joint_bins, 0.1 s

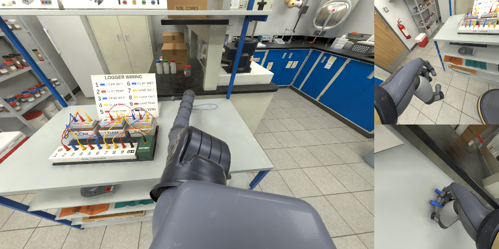R joints 26 43 86 57 -11 -65 -20, 218 -869 -5, 0 -1 -100, 29 -96 1, 0, tips 18 35 105, 19 57 107, 6 44 69, -10 40 61, -21 40 56. L joints 94 76 -83 102 114 -64 0, 500 298 244, -17 -30 -94, -86 51 0, 14, tips 17 -27 107, 17 -68 108, 6 -43 74, -10 -41 66, -21 -39 60. Torso joints 716. Base. Head -80 42. Camera 65 -82 574, 13 -73 -67, -99 -17 0

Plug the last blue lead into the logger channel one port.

128 128 128 128 128 128 128 0 128 129 128 128 126 128 128 128 127 128 128 128 128 128 128 128 128 128 128 128 128 128 37 128 128 128 128 128 128 128 128 128 128 128 128 128 128 128 128 128 128 128 128 128
